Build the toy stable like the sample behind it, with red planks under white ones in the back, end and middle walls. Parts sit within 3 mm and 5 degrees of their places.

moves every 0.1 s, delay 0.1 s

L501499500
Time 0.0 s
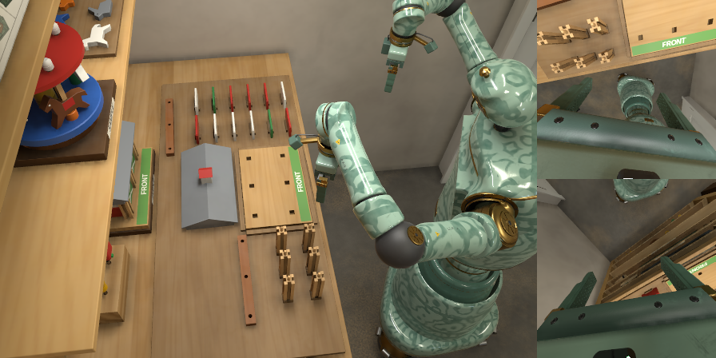C553 R590734521500600500468500405110e635702571 L535736427501600500531500595110e562699361

R501496500 L501496500e505490500
R502490499e506486497 L502490499e511477500
R502485499e509478496 L502485499e513471501
R502487499e507480497 L502486500e511474502
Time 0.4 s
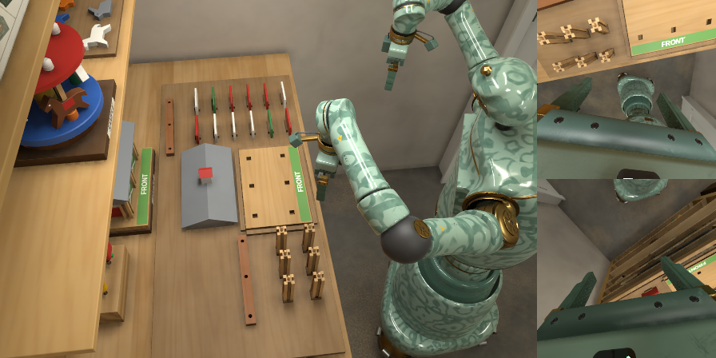C553 R590730521500600500468500405110e637697570 L536732427501600500530500595110e566691362

R500494500e504490498 L499494500e506484502
R498500501 Le503494501
L499501500
hold
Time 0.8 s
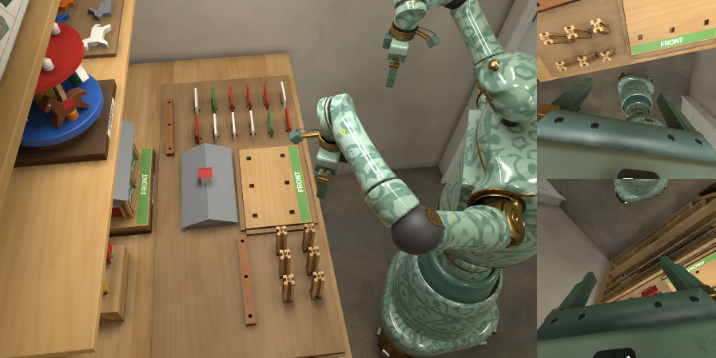C553 R590729521501600500468500405110e638694570 L535731427501600500530500595110e568687362

hold
hold
B501499501
B503498503
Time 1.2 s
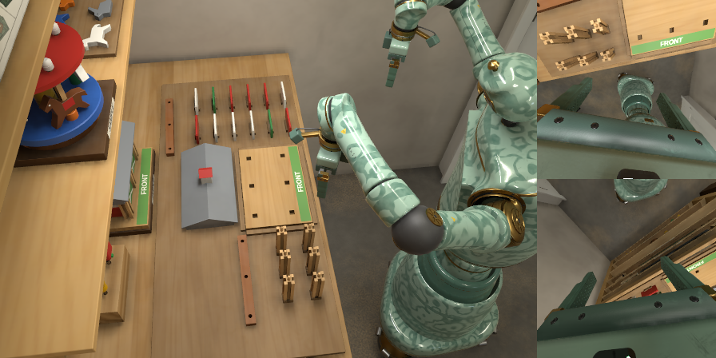C553 R590729521501600500469500405110e638694570 L535731427501600500530500595110e568687362

B505497505
B508496507
B510494510
B512493512
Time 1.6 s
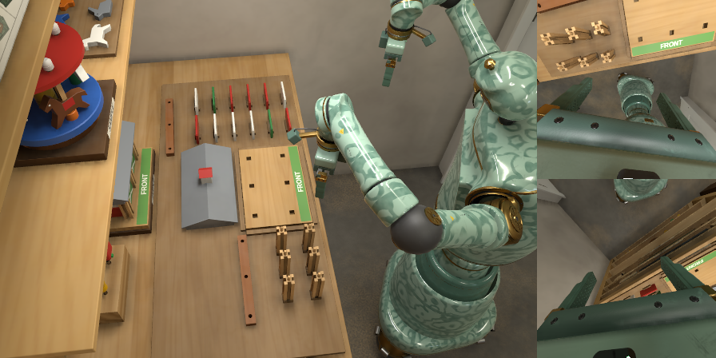C553 R585729522501600500471500404110e632694572 L533731427501600500528500596110e567687363

B514492514
B516491515
B518490517
B520489519
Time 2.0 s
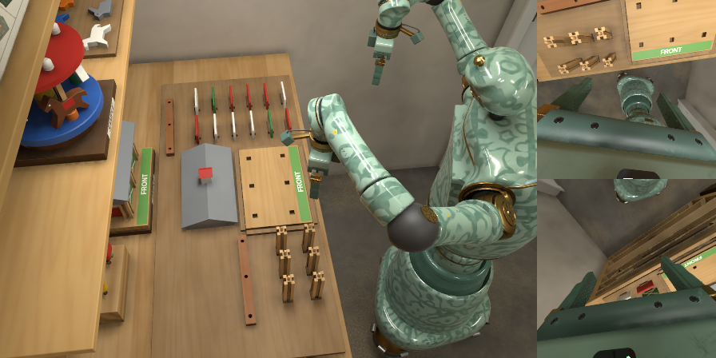C553 R577729524500600500475500403110e621694576 L529731426501600500524500597110e565687364

B521488521
B523487522
B524487523
B525486524
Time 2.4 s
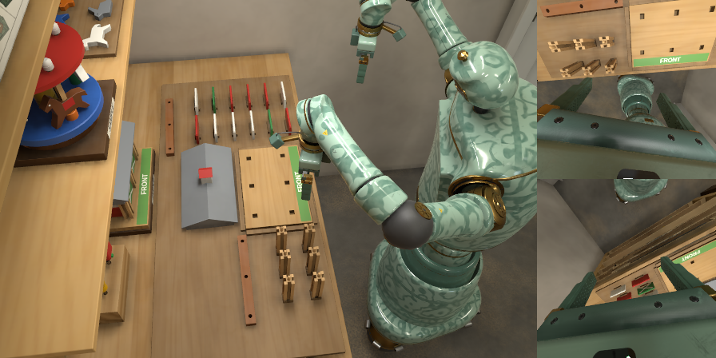C553 R564729526500600500481500402110e605694581 L523731425501600500518500598110e563687366

L500500500 B525486525
B526486526
B527485526
B527485526
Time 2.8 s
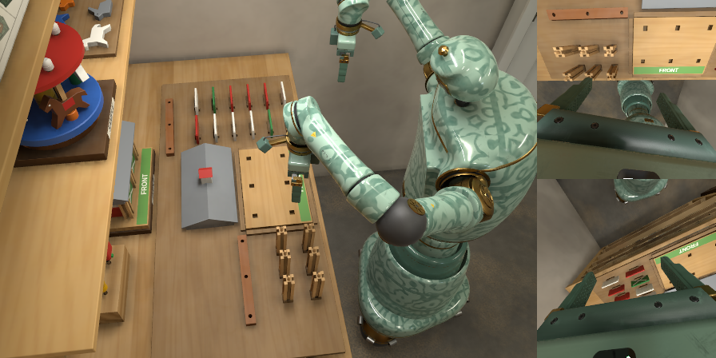C553 R547729527500600500490501401110e586694585 L514731423501600500509500600110e560687367

B527485525
B526485525
B526486525
B525486525
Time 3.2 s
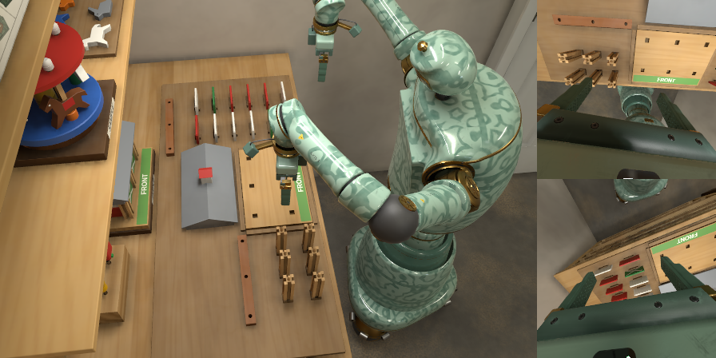C553 R534729527500600500496500400110e566694587 L508731422501600500503500600110e557687369

B524486524
B523487523
B522488521
B521489520
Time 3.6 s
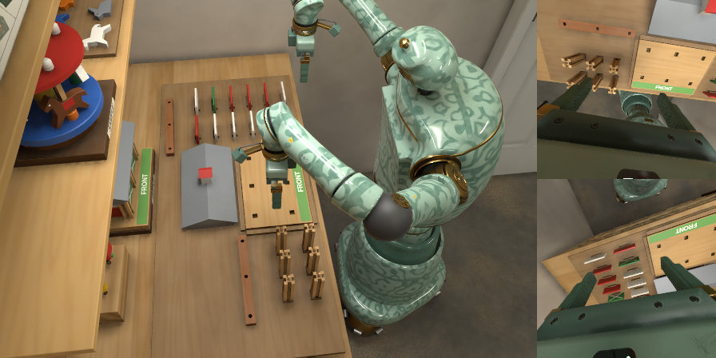C553 R521729526500600500503500400110e549694589 L502731419501600500496500600110e555687370

B519489518
B517490516
B515491515
B513493513
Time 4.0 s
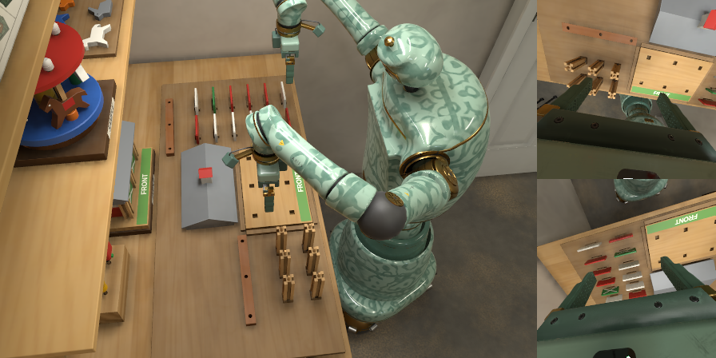C553 R511729525500600500508500400110e536694589 L497731417501600500491500600110e552687370

B511494511
B509495509
B507496507
B505497504
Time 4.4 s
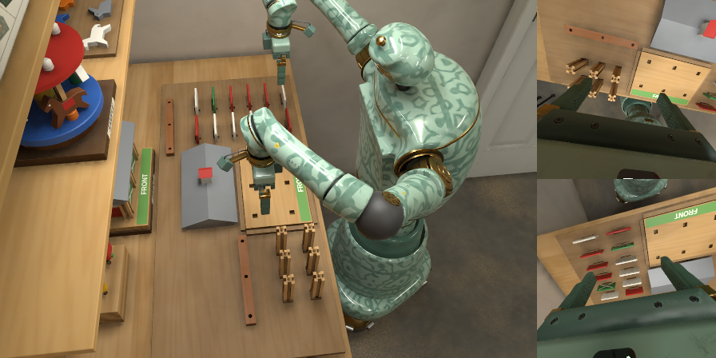C553 R505729524500600500511500401110e528694588 L495731416501600500488500599110e551687370

hold
hold
hold
hold
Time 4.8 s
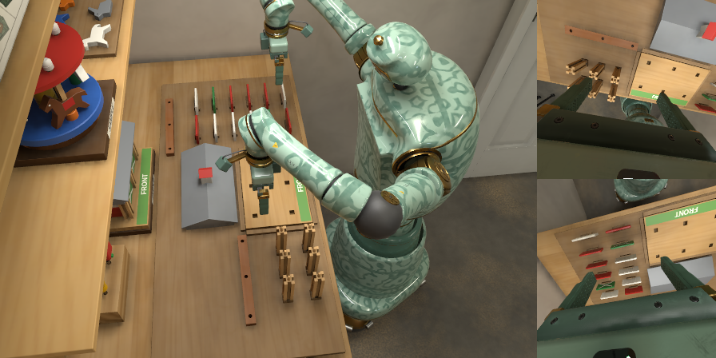C553 R505729524500600500511500401110e528694588 L495731416501600500488500599110e551687371

hold
R496506507 L510507500500500500460
R491513515 L522514499500500500460
R487519522 L532521498500500500460
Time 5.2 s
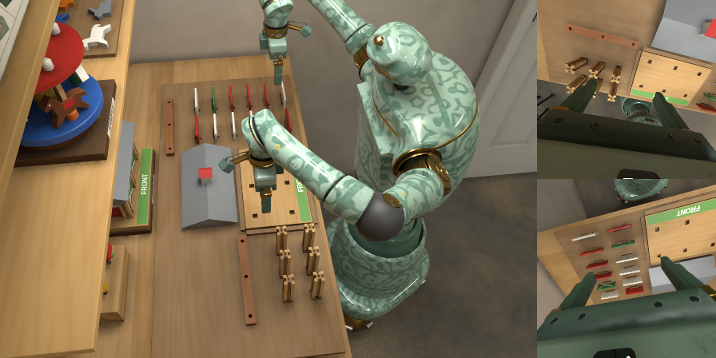C553 R503731527501600500511500401110e528696591 L499734415500600500488500599070e553688368

R483524527 L538525498500500500476
R482527530 L541528497
R481528530500500501500 L541529497500501500500
R483528528 L539530498
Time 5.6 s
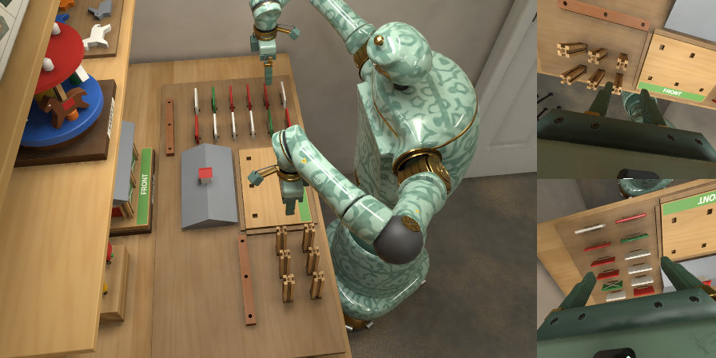C553 R495743539501600500511500401110e532704598 L515746414500600500488500599046e562695358

R485527525 L534529499
R489523518 L524525499
R494516510 L514520499
R498508504 L506511499
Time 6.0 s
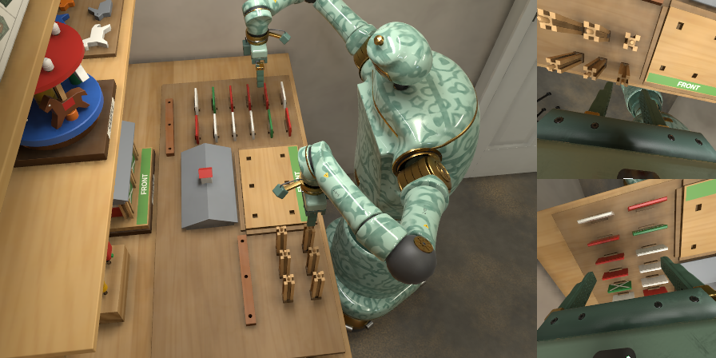C553 R490752547500600500511500401110e534709602 L526757414500600500489500599046e567701353

hold
hold
hold
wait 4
L500511499
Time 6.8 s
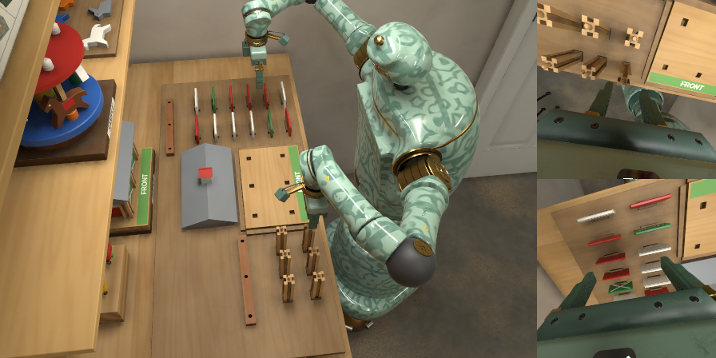C553 R490753547500600500511500401110e534710602 L526757414500600500489500599046e567701353

L500522498
L501527498
L501527498
L501526499
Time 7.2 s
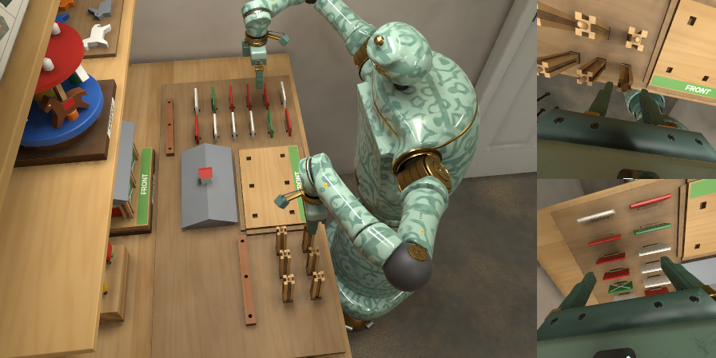C553 R490753547500600500511500401110e534710602 L526767413501600500489500599046e565707352

L500523499
L500519500
L501515500
L501508500
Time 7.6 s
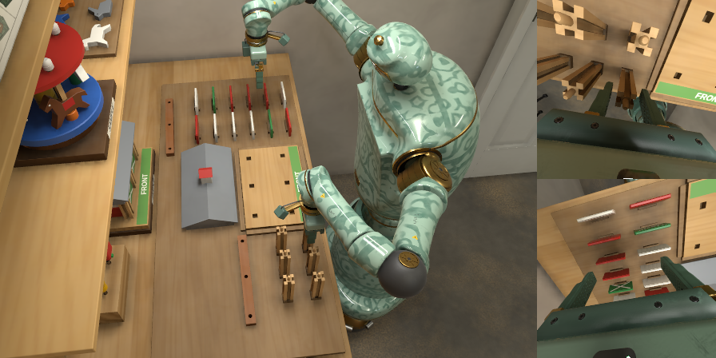C553 R490753547500600500511500401110e534710602 L526776413501600500489500599046e564711351

hold
L500500500
L500500500500500501469
hold
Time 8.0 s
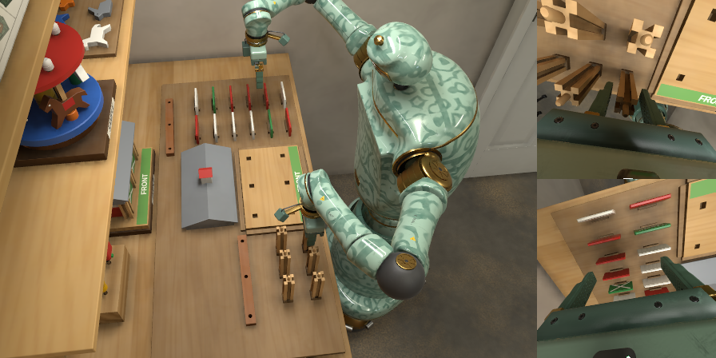C553 R490753547500600500511500401110e534710602 L526778413500600500489500599041e564712351

hold
hold
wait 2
L500487502
L499476508
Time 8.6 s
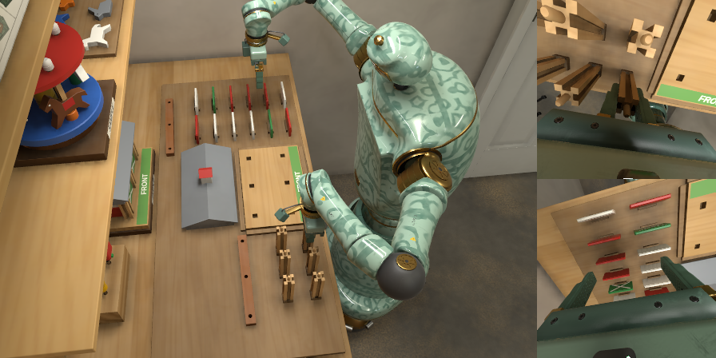C553 R490753547500600500511500401110e534710602 L526776413500600500489500599026e564711351

R501499500 L496476525
L492483542
L490489551
L490493553
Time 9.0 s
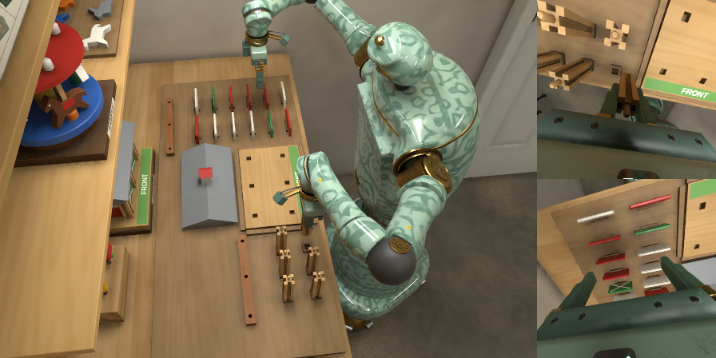C553 R490753547500600500511500401110e534710602 L524769425500600499489501599026e551700362

L490496554
L489497554
L489497554
L490497554
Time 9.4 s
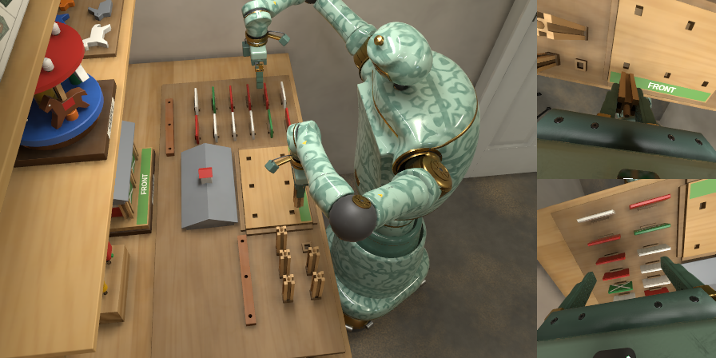C553 R490753547500600500511500401110e534710602 L519767448500600499489501599026e536694382

L490497554
L489497554
L489498554
L490498554
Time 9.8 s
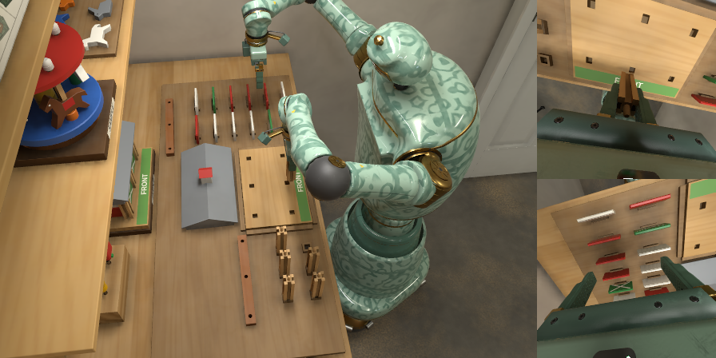C553 R490753547500600500511500401110e534710602 L515766470500600499488501599026e527692404

L490500553
L490503549
L492508536
L495511521
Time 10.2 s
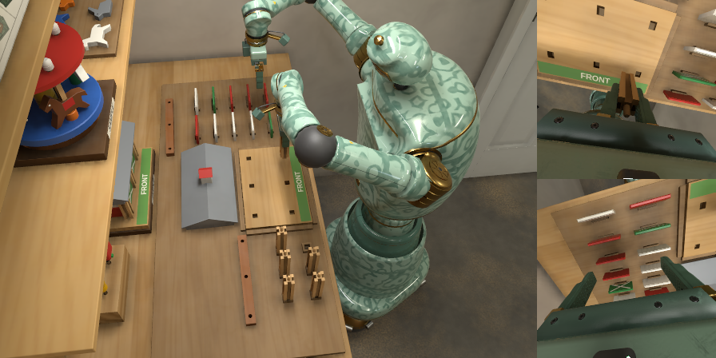C553 R490753547500600500511500401110e534710602 L511767492500600499489501599026e524694424

L498508508
L500503502
hold
hold
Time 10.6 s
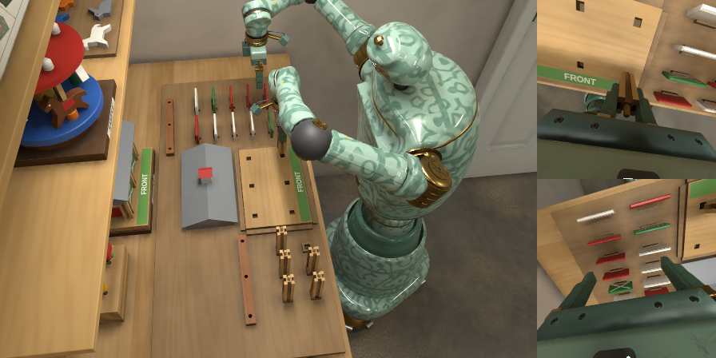C553 R490753547500600500511500401110e534710602 L510770495500600500489500599026e523696426

L501500500
L502502499
L504503499500499501500
L503504499
L502504500
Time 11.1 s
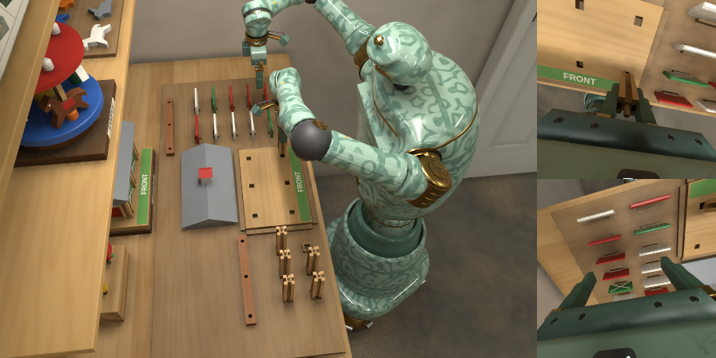C553 R490753547500600500511500401110e534710602 L511771495499600500488500599026e523696426

L501504500
L500504500
L500505500
L501505500
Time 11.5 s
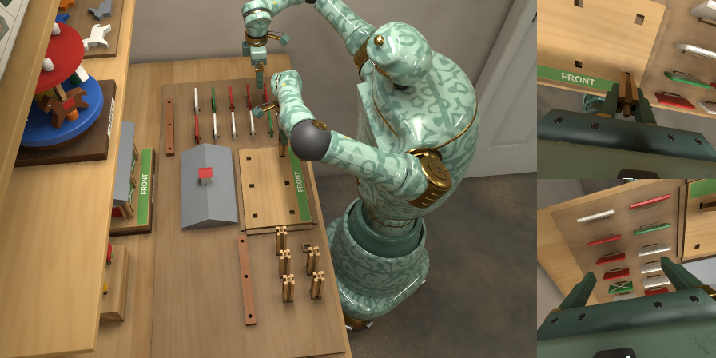C553 R490753547500600500511500401110e534710602 L511773495499600500488500599026e522697426

L501504499
L500504499
L500505500
L501505500
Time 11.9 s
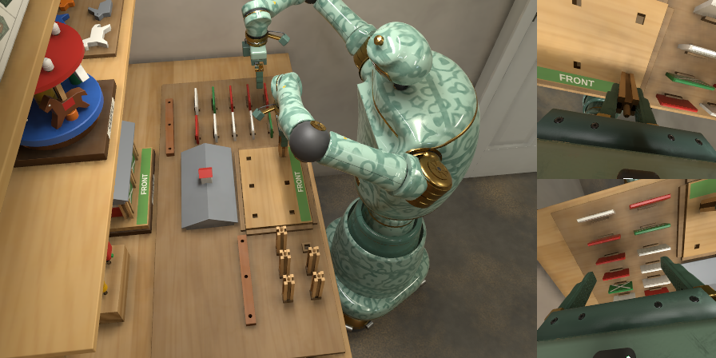C553 R490753547500600500511500401110e534710602 L511775495499600500488500599026e522698426

L501504500
L501504500
hold
L500501500
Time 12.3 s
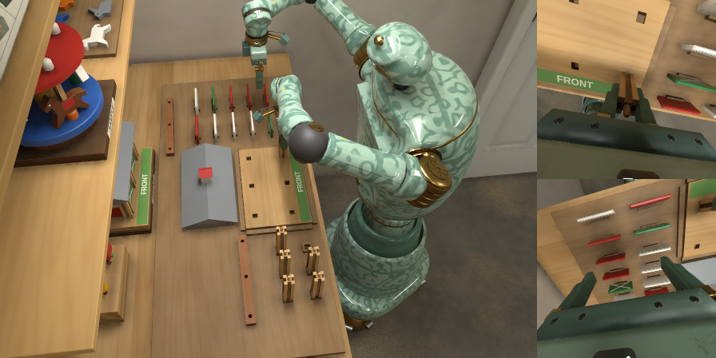C553 R490753547500600500511500401110e534710602 L511777495499600500488500599026e521699426

hold
hold
L501500500500500500521
hold
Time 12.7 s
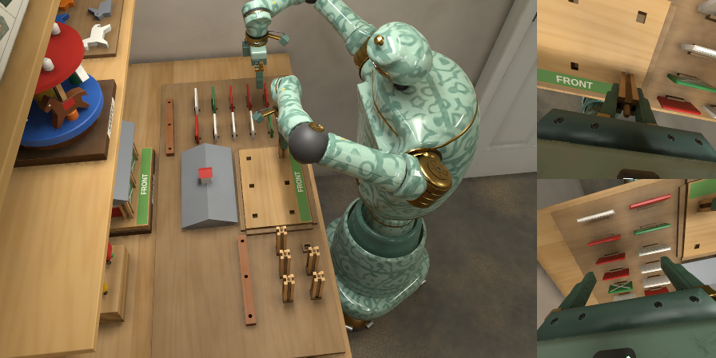C553 R490753547500600500511500401110e534710602 L511777495499600500488500599026e521699426

hold
L500500500
hold
hold
L501487500
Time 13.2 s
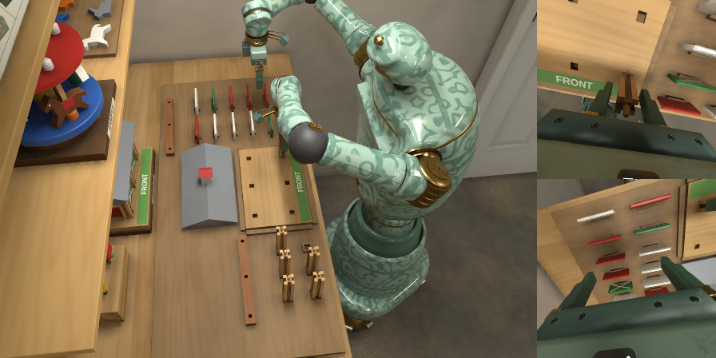C553 R490753547500600500511500401110e534710602 L511777495499600500488500599047e521699426

L501472500
L501458499
L501452497
L500450490
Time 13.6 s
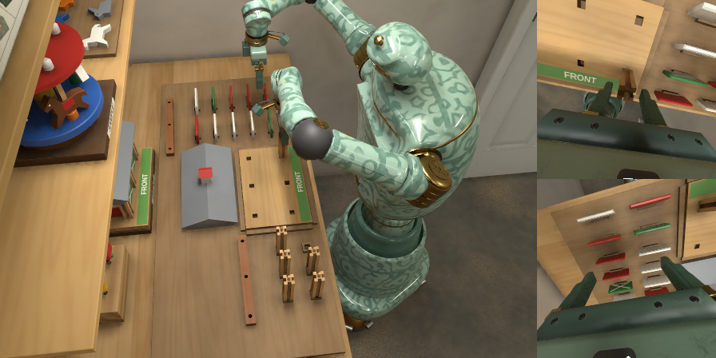C553 R490753547500600500511500401110e534710602 L511764495499600500488500599047e525691424

L500454481
L500466467
L499480455
L498494449
